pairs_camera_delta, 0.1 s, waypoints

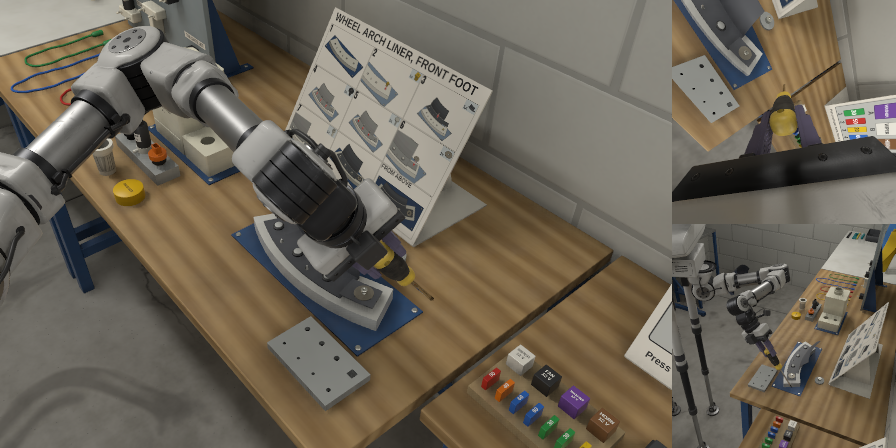R 60 43 830, 45 37 81, 74 -67 -10, 31. Base. Camera 814, 0 -75 -66

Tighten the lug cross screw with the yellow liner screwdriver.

position x=-4 y=-37 z=-3 rotation rx=-20.6 ry=-21.6 rz=-23.2 grip=-9 | base forward=+1 left=+0 turn_left=+0.0
